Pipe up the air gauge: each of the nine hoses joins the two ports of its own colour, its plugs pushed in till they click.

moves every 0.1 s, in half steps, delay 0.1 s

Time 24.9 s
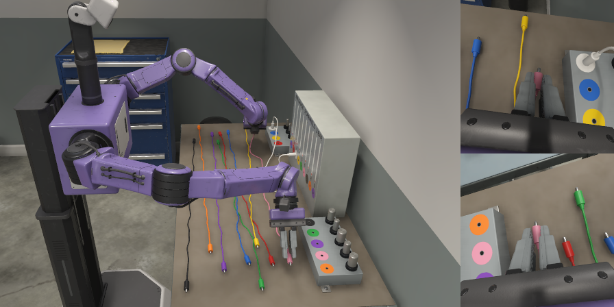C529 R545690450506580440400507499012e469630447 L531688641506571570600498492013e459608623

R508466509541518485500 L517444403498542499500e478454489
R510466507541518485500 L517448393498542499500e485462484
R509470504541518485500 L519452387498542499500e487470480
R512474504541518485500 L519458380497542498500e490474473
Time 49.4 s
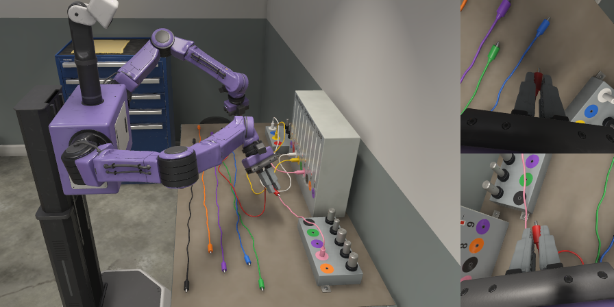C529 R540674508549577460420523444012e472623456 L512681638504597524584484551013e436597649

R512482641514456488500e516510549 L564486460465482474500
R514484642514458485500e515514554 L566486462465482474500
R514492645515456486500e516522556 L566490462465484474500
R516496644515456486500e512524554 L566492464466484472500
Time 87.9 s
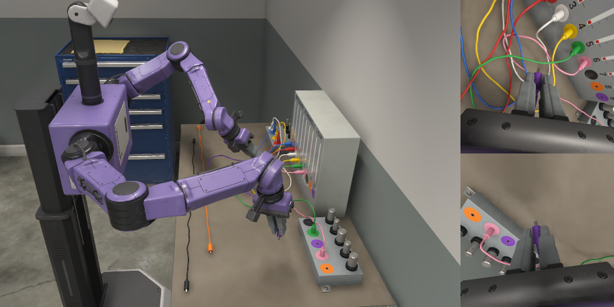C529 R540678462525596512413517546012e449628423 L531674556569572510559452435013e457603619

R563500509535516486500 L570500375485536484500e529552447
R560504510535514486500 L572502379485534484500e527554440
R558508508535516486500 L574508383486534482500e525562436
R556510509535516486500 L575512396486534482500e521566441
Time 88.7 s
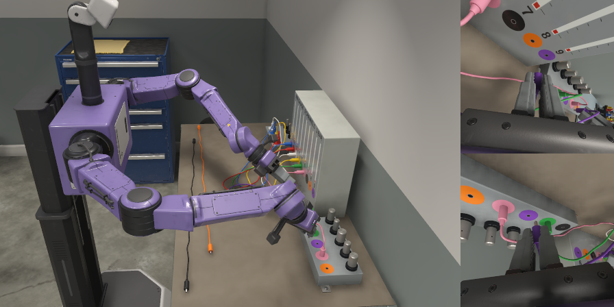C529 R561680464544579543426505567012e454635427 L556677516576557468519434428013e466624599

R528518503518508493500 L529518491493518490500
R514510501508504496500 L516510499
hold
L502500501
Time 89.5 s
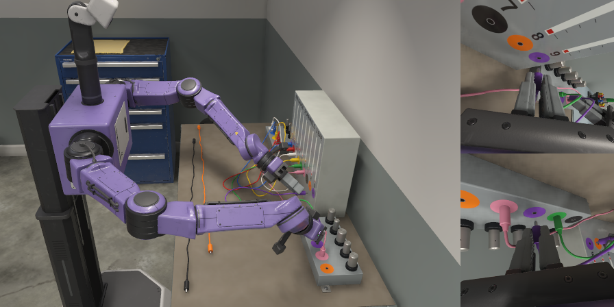C529 R567683465550571550430500571012e456639429 L562680513575550456505429430013e467629597

R499508502 L510502503
R500514503 L520504503
R500522503 L525502503
R502522501 L523502502
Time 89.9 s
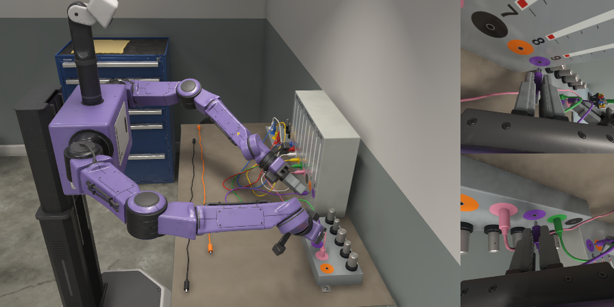C529 R567684465550571550430500571012e456639430 L564681513575550456506429430013e467630596

R501524498499500502500 L525502503500498500500
R504526498 L525502503
R504530498498500503500 L526506505501496498500
R507538498496500505500 L532506507
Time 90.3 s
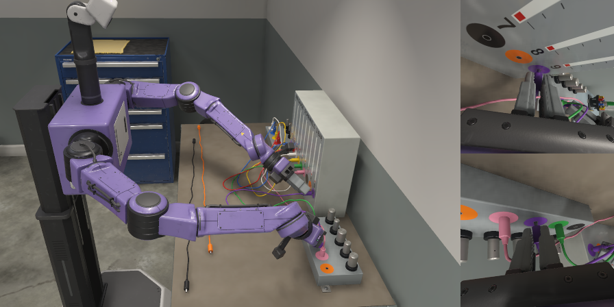C529 R567687466551570550430500571012e457641430 L567681513574550456506429430013e466632592

R507544498496498509500 L537508507
R508550496 L543510509501496498500
R509556494494498511500 L546510509502494497500
R511556496493500510500 L547512510
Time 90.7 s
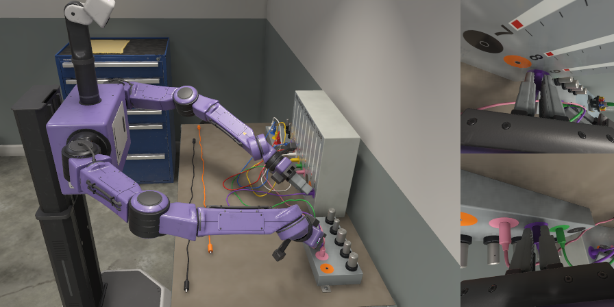C529 R567689466550571550429500571012e458642432 L569681513574550456506429430013e466635589

R511558496 L549512511
R511554496 L543512509
R507530498496500505500 L522506504500496497500
R500508500499500502500 L503502502498500499500
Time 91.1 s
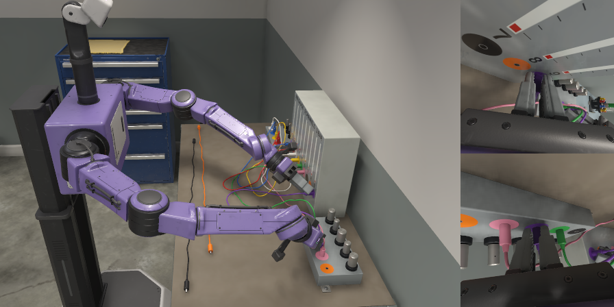C529 R567689465550571550430500571012e459642433 L569681514575550456506430429013e465638586

R500502500500500500500 L499502502
R500502500 L499502502500500500500
hold
hold
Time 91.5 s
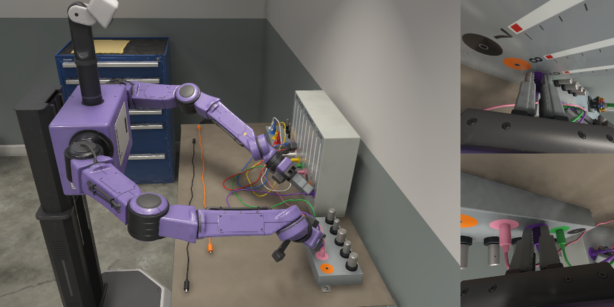C529 R567689465550571550430500571012e457641430 L569681514575550456505429430013e466632590

hold
R502502501500500500510 L499502502502500501510
R502502501500500500508 L499502502502500501508
R502500501
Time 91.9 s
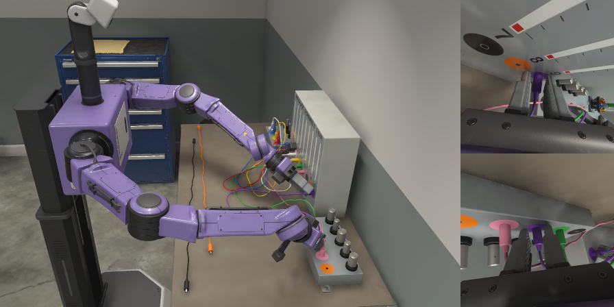C529 R567690466550571550429500571021e457641430 L569681514575550456506429429023e466632590

hold
hold
hold
R497492498e500504497 L495494504
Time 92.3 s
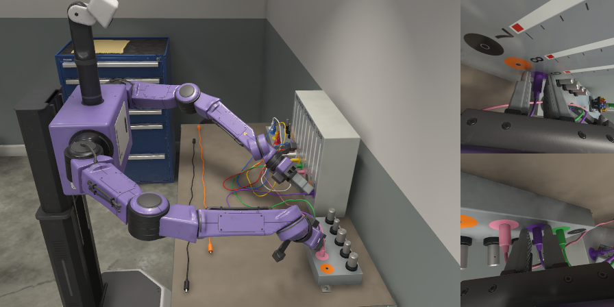C529 R567690466550571550430500571020e457641430 L569681514575550456506430429021e466632590

R492482494 L486486509e504486528
R484466488499500502500 L475474521500498500500e504468548
R475448484496498502500 L461466533500496503500e500450564
R464432485489496504500 L448464553502490504500e494432575
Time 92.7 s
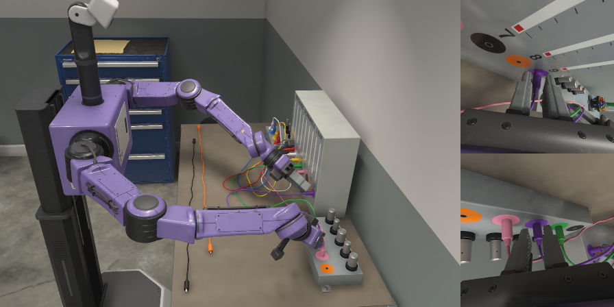C529 R566686464550571550430500571020e455641429 L566678516575550457506430429021e466630594

R452426484482492507500 L431466576507484508500e488430590
R444426488476488509500 L420472595509476512500
R439430495470486510500 L415478608512472514500
R436438502467484511500 L415488614511468516500
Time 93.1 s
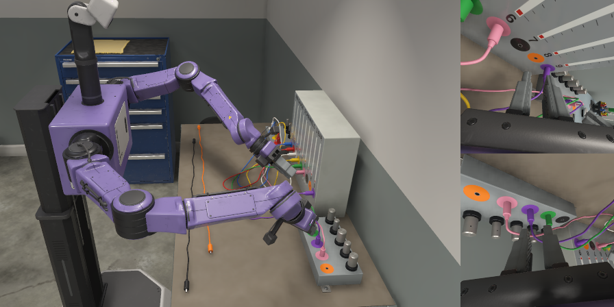C529 R557673461545578544426505567020e451635424 L554672529576555467517433428021e465618609

R432446507466484512500 L416496617514466515500e463442570
R430454510465484514500 L417502618512464517500e461450563
R426460515465484514500 L419506619514466518500e460454557
R426466520465484514500 L421508620514466518500e458456553
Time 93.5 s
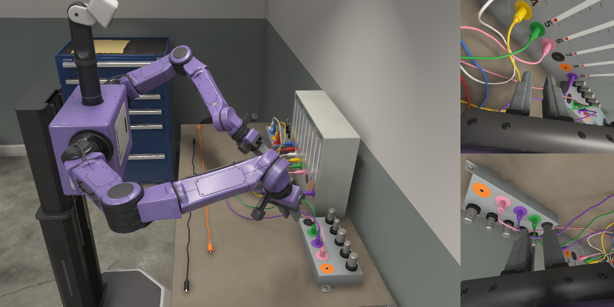C529 R545664463535589530419512558020e447628422 L540671549576563486537440429021e458607623

R425472524465484514500 L421510620515466516500e456458549
R424482528465482514500 L419510622515464516500e455464547
R423490530465482514500 L421512623514464518500e452466544
R423498533465482514500 L421512623514464518500e452470544
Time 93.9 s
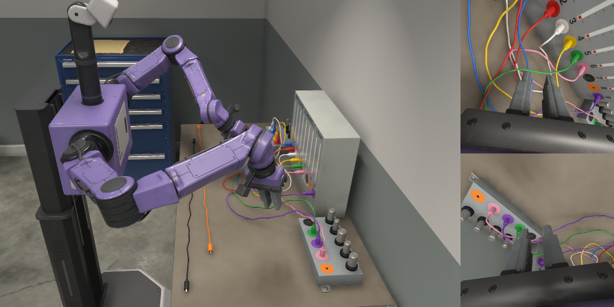C529 R532659467526595514413517546020e445624421 L525672571571570507556450434021e450600632

R422504534465484514500 L421514623514464518500e451474543
R424510536465484514500 L421514623514464518500e451478543
R425518534465484514500 L421514623514464518500e449482542
R426524532465484514500 L421514623514464518500e449486542
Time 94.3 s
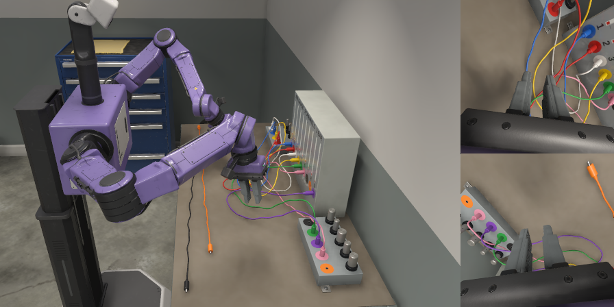C529 R519660472519598495408520534020e445621422 L512674592560576526573461445021e441595641

R429530532465484514500 L421516623514464518500e447490541
R431534529466484515500 L421516623515466516500e447494541
R435538527466484515500 L421516623515466516500e446498540
R439544522466484515500 L423516624514464518500e446502540
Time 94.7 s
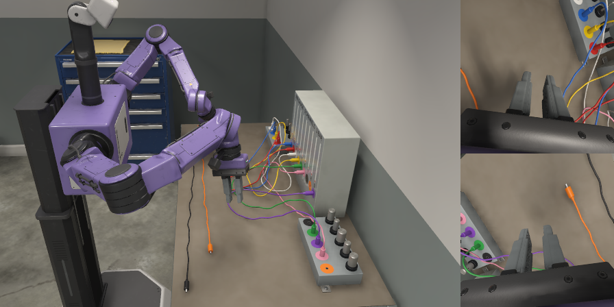C529 R506665478513596476404518520020e447618425 L498677613546578543586472458021e432593649

R444550518466484512500 L423518624514464518500e446506540
R449552515466484512500 L424522623514464518500e450510537
R454556511466484512500 L424526623514464518500e451512536
R459558505466484512500 L426530620514464518500e459514529
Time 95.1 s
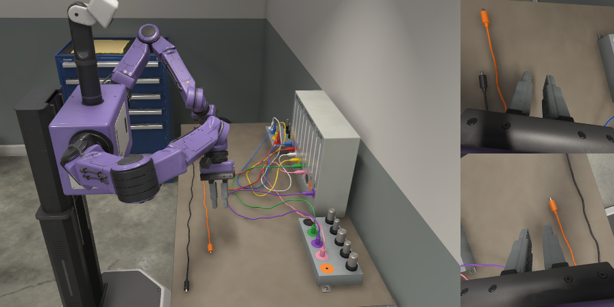C529 R496674481509590457401513507020e452615430 L484680635528578557596483476021e421595657

R467560498466484512500 L431534616515464516500e468514523
R473562490466486512500 L439536602515466516500e486510512
R480562483468486513500 L451540586514466515500e509506502
R487556480472486511500 L467538565512470514500e528504493
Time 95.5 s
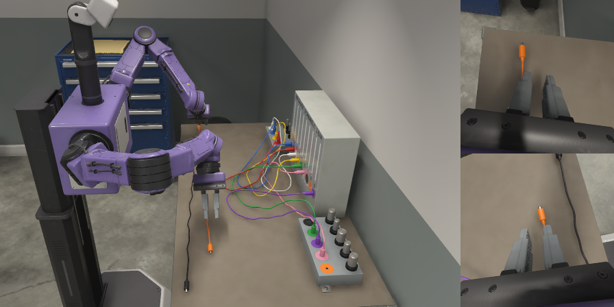C529 R490684480508579440400506496020e459614437 L473686654508574566600493495021e415598662

R494544481478488509500 L479534545509476512500
R499530484486492505500 L488524523507484508500
L493512510
R498504496497500500500
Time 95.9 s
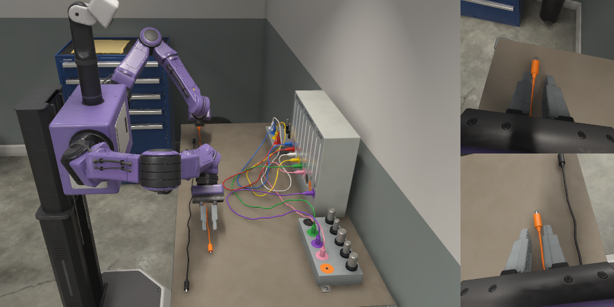C529 R489692477508571430401500489020e463617442 L469692662494571570600500509021e419599660

hold
hold
hold
R504512478 L498512523499498502500
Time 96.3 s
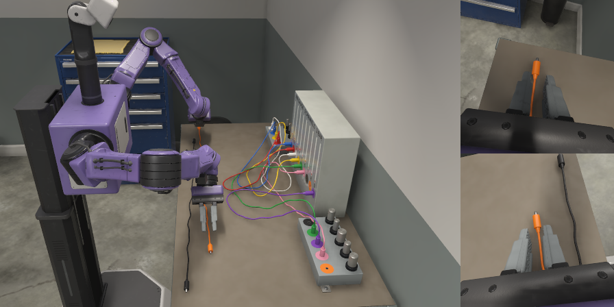C529 R489692477508571430401500489020e464617443 L469692662494571571600500509021e420599660

R507524458e483532462 L493524542499496502500
R507534450e481540459 L491534548
R505532464500498500500e485536466 L494534538500496500500
R503530480 L496530522
